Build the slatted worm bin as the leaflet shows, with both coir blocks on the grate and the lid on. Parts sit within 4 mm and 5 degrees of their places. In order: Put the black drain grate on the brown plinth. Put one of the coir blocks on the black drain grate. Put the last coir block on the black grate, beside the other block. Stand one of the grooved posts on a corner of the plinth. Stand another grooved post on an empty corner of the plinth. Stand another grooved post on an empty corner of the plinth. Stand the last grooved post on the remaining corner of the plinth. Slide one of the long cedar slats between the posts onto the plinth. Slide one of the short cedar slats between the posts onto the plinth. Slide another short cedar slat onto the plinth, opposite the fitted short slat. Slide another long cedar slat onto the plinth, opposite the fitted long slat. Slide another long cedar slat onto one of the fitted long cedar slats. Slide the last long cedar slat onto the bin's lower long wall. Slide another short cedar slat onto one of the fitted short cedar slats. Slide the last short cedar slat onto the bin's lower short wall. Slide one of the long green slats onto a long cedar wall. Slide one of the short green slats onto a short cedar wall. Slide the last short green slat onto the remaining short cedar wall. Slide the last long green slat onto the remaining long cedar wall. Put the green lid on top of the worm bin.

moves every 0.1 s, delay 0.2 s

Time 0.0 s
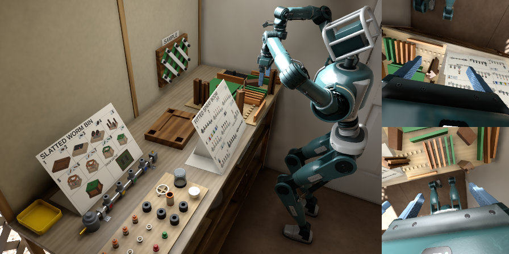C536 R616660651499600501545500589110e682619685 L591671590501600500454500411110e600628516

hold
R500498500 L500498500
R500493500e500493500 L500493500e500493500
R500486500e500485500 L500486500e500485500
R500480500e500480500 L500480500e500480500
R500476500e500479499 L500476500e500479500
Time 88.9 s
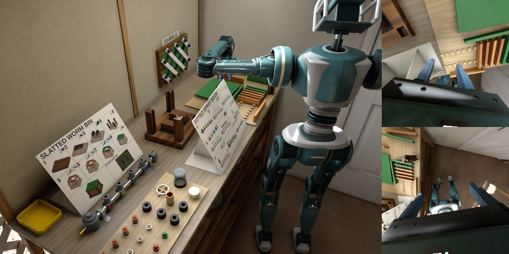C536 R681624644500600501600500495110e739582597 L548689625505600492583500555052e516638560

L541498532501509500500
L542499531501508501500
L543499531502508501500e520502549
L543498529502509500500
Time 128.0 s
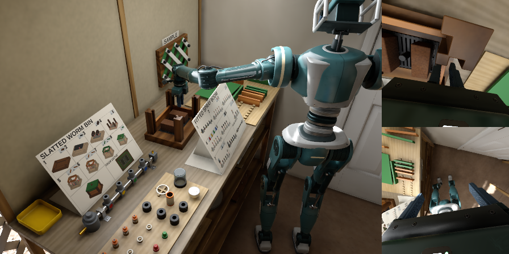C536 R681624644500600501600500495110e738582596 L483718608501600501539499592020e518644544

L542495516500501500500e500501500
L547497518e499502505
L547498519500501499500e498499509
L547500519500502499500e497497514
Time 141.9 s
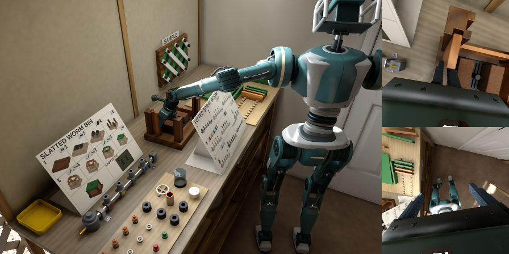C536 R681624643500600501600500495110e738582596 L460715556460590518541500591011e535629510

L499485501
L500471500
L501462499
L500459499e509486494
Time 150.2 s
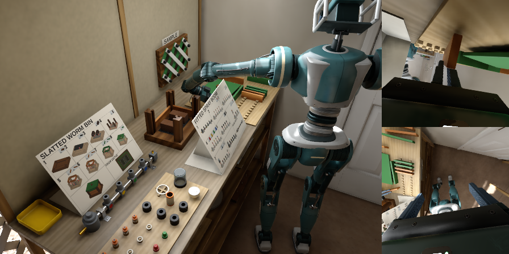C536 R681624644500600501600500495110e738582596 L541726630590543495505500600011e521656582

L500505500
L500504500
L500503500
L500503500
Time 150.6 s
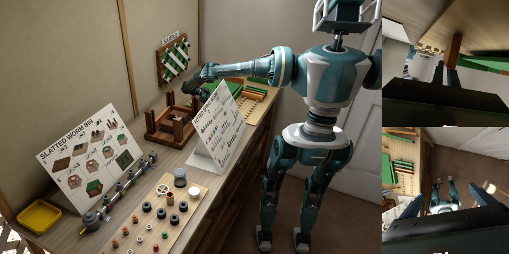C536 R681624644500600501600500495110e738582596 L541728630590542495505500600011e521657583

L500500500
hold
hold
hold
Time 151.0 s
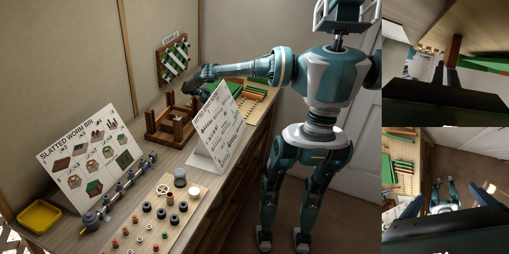C536 R681624644500600501600500495110e738582596 L541729630590543495505500600011e522658584

hold
hold
L500500500500500500510
hold
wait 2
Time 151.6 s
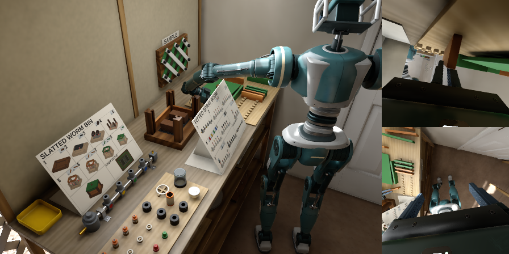C536 R681624644500600501600500495110e738582596 L541729630590543495505500600016e521657584

L500500500500500501500
L499498500500500504500
L498496500501500508500
L498495500501500512500
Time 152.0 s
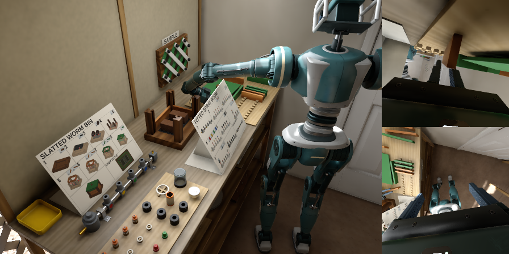C536 R681624644500600501600500495110e738582596 L541729630590544495505501600021e521657583

L498494500501500516500
L497494500501500517500
L496495500501500517500
L497496500501500517500
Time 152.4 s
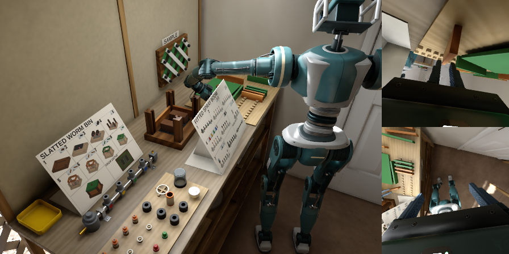C536 R681624644500600501600500495110e738582596 L541726630579561495505500600021e518650577

L497497500502500518500
L496497500502500517500
L496497501501500517500
L497499500501500517500
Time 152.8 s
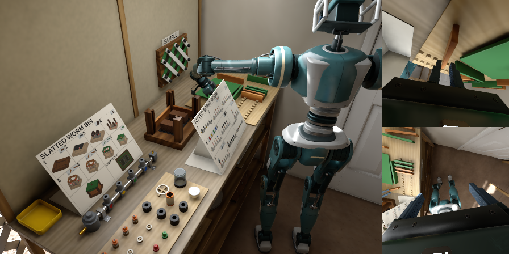C536 R681624644500600501600500495110e738582596 L539725630560580497505500600021e516642570

L497499500501500517500
L497499500501500517500
L496499501501500518500
L496500500501500518500
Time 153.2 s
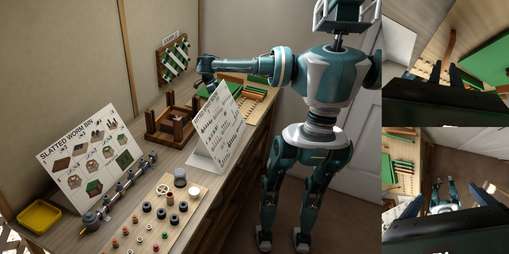C536 R681624644500600501600500495110e738582596 L538724630538593498505500600021e516639565

L496500500501500517500
L497500500501500514500
L498500501501500511500
L499500500501500509500
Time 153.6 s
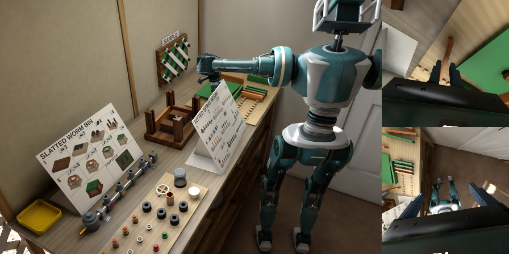C536 R681624644500600501600500495110e738582596 L536724630513599499505500600021e516638564

L499500500500500506500
L499500500500500503500
hold
hold
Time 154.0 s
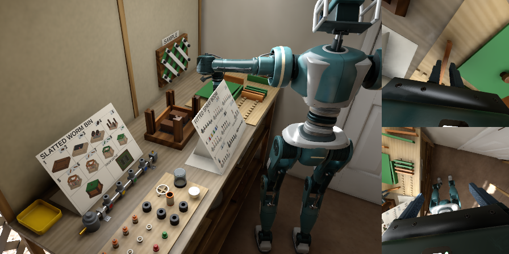C536 R681624644500600501600500495110e738582596 L536724630501600500505500600021e516638564

L500504500
L500509500
L501515500
L501518500
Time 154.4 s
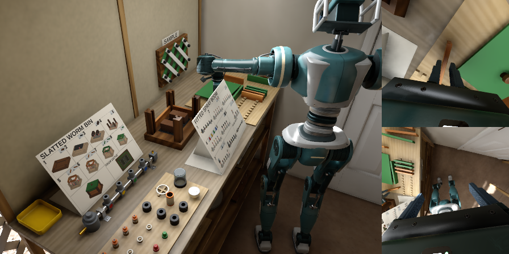C536 R681624644500600501600500495110e738582596 L535725630501600500505500600021e516638565

L500517500500501500500
L499515500
L500511500
L500506500
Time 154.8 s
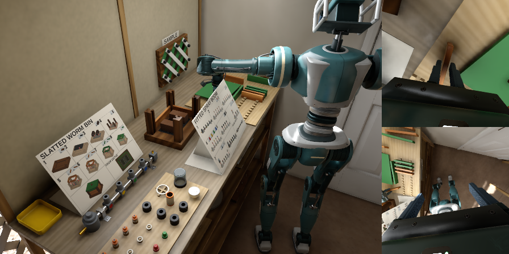C536 R681624644500600501600500495110e738582596 L536732630501600500506500600021e516640567

L500502500
hold
L500500500500500500479
hold
hold
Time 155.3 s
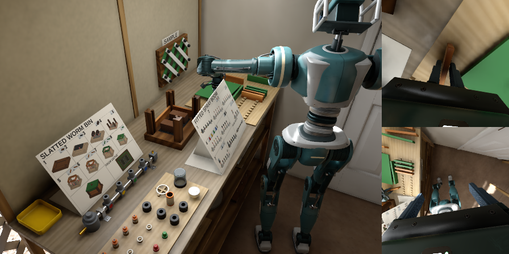C536 R681624644500600501600500495110e738582596 L536735631501600500506500600021e516642569

hold
hold
hold
L500493500
L497484499
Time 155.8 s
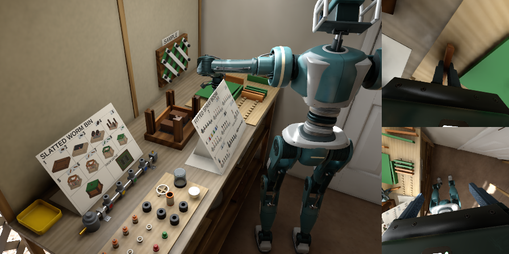C536 R681624644500600501600500495110e738582596 L535735631501600500506500600011e516642569

L489476496500501500500
L480472493500502500500
L470470491500503500500
L464470488500503500500e500489474
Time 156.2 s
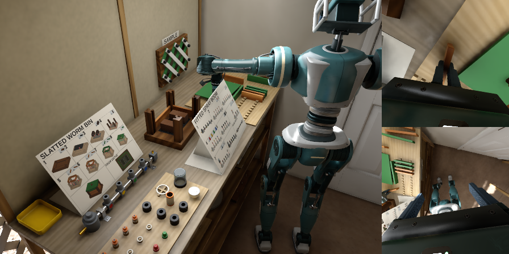C536 R681624644500600501600500495110e738582596 L533729630501600500506500600011e516639565

L463469486500503500500e502488475
L463469484499504500500e502489478
L464469482499504500500
L464468483500504500500
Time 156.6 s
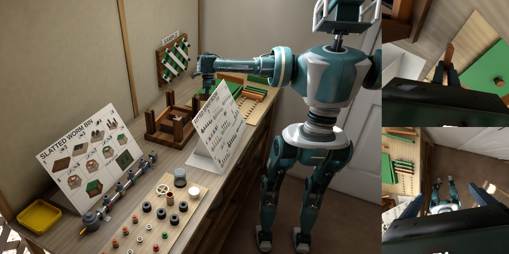C536 R681624644500600501600500494110e738582596 L519715625501600501511499599011e516633554

L466469480500504500500
L466468479500503500500
L468470478500503500500
L469473476500504500500
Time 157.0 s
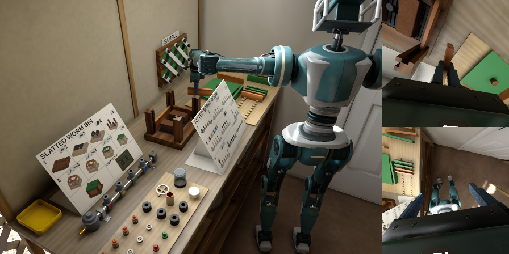C536 R681624644500600501600500495110e739582597 L503701617501600500517500598011e518628545

L468479473499504500500
L467485470499504500500
L467490466500505500500e505499486
L467493462500505500500e506501484
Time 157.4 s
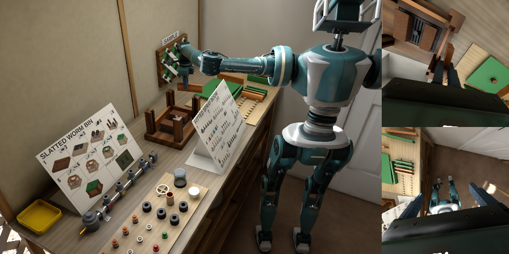C536 R681624644500600501600500495110e739582597 L489689606501600500523499597011e520625538

L469494461500505500500
L472494459500505500500
L474494457500505501500
L476494456499504501500
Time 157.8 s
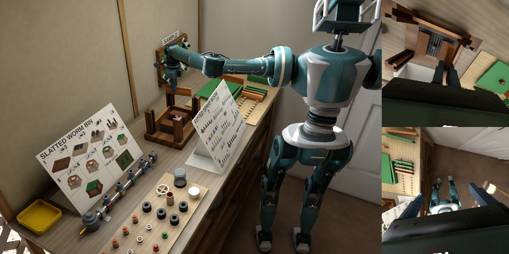C536 R681624644500600501600500495110e738582596 L475686590501600501530499595011e522625532

L479495456499504500500e505501489
L481495456500504500500e505504488
L484499461500504500500
L489503470500503500500
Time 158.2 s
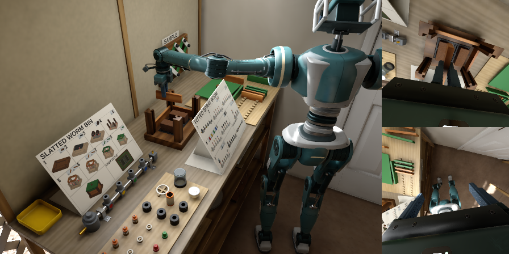C536 R681624644500600501600500495110e738582596 L465683571501600500537499593011e525624527

L494506482
L497507492
L499509497
L500510500
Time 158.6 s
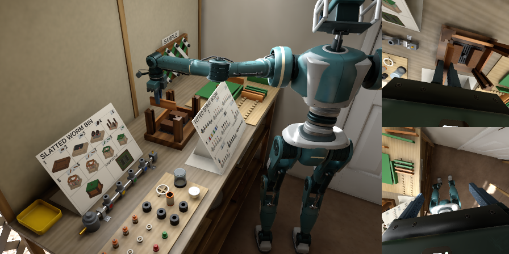C536 R681624644500600501600500495110e738582596 L460684557501600501541499591011e526625524

L500509500
L500507500
L500505500
L500503501500501500500
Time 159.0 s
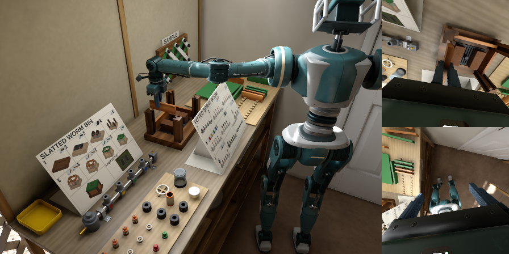C536 R681624644500600501600500495110e738582596 L459688557501600501541499591011e526627523

hold
hold
hold
L500505500
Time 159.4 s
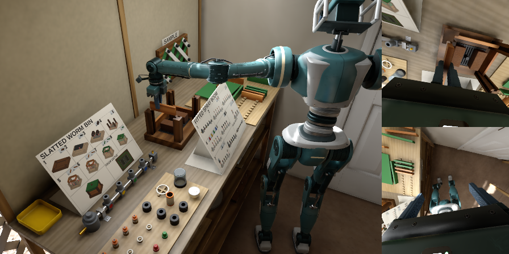C536 R681624644500600501600500495110e738582596 L459690557501600501541499591011e526627523

L500510500499501500500
L500510500
L500508500
L500509500
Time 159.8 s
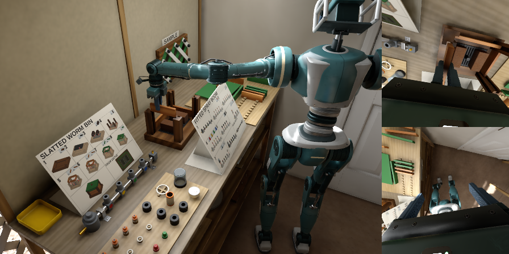C536 R681624644500600501600500495110e738582596 L459692557501600500542500591011e526628524

L500513500
L500519500
L500524500e499512500
L500530500
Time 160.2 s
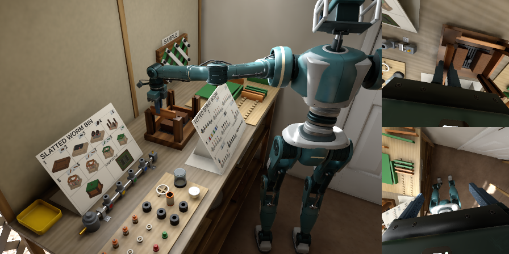C536 R681624644500600501600500495110e738582596 L459698557501600500542500591011e525629524

L500536500
L500539500
L500537500
L500532500
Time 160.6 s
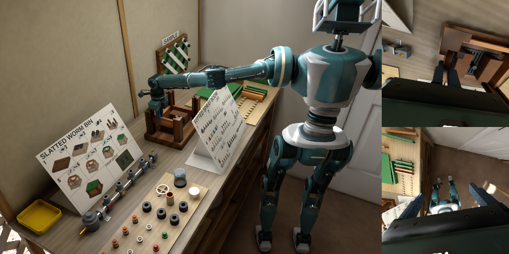C536 R681624644500600501600500495110e738582596 L459712557501600500542500591011e524635525

L500524500
L500516500e499511503
L500510500
L500506499
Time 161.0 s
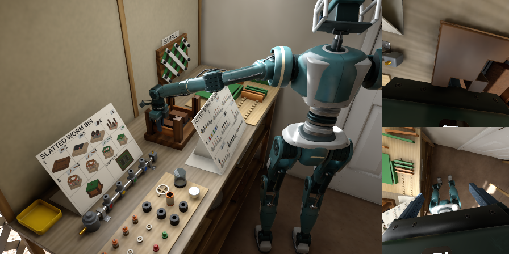C536 R681624644500600501600500495110e738582596 L459725557501600500542500591011e522641529

L500504500
hold
hold
hold
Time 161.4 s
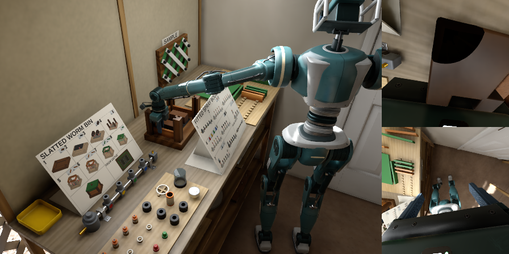C536 R681624644500600501600500495110e738582596 L459727557501600500542500591011e522643529

L500501500500500500500
hold
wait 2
L500500500500500500510
L500500500500500500509
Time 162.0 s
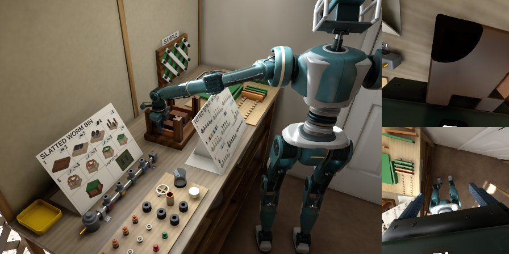C536 R681624644500600501600500495110e738582596 L459727557500600500542500591011e522643529

hold
L500500500
L500496500
L500487500
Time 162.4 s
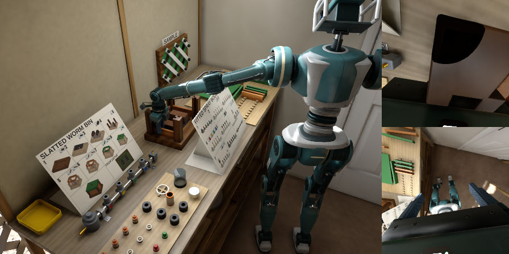C536 R681624644500600501600500495110e738582596 L459727557500600500542500591020e522643529

L501474500
L501460500
L500452499e505482490
L500449500
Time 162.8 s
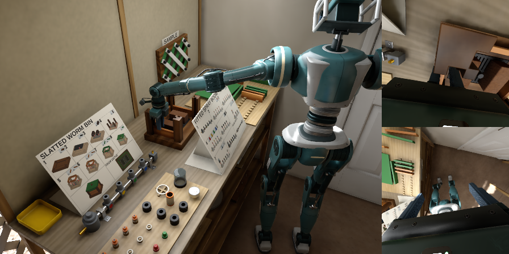C536 R681624644500600501600500495110e738582596 L459719557500600500542500591020e523639527

L500452500
L501462500
L500475500
L500489500
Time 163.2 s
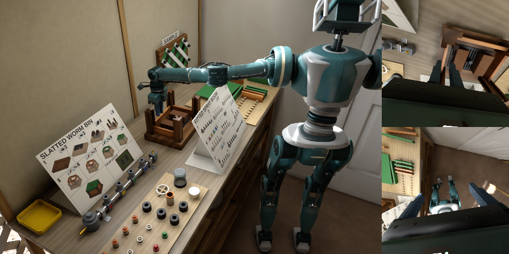C536 R681624644500600501600500495110e738582596 L459697557500600500542500591020e525631524

hold
hold
hold
L500500500 B503499501
B512494506
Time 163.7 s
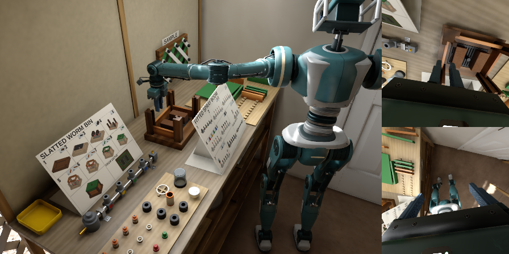C536 R681624644500600501600500495110e738582596 L460693557500600500542500591020e526628523

B526488512
B538483517
B542481519
B538483517
